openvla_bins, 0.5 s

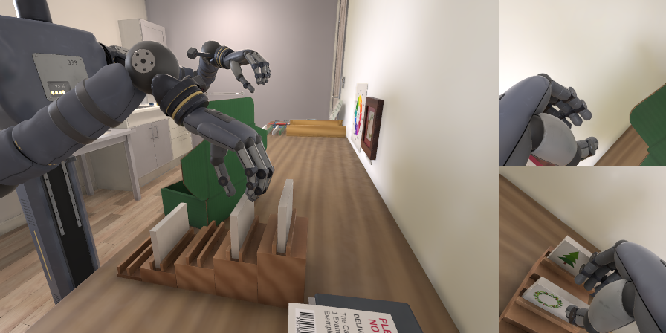R -11 34 403, 13 95 28, 96 -5 -27, 28, tips 15 26 125, 21 68 126, 4 69 126, -13 69 122, -28 71 109. L 15 -234 707, 44 89 -12, -59 39 70, 22, tips 14 -28 124, 21 -65 126, 4 -65 126, -12 -66 122, -28 -68 109. Camera 327, -2 -95 -31

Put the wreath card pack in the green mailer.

127 143 134 128 130 129 41 128 133 128 128 123 128 128 123 128 128 123 128 128 124 128 128 128 128 128 128 128 58 128 128 128 128 128 128 128 128 128 128 128 128 128 128 128
